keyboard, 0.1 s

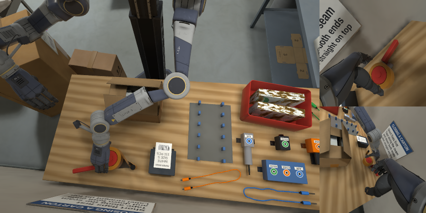R -464 612 264, 0 100 0, 70 0 -72, 56, tips 15 12 124, 21 82 125, 4 82 125, -12 83 122, -27 85 109. L -297 815 48, 0 100 0, 29 0 96, 96, tips 15 12 123, 21 -105 124, 4 -107 125, -13 -107 122, -28 -104 102. Base. Camera 926, -5 94 32, 100 5 0

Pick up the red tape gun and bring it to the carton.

L> f3
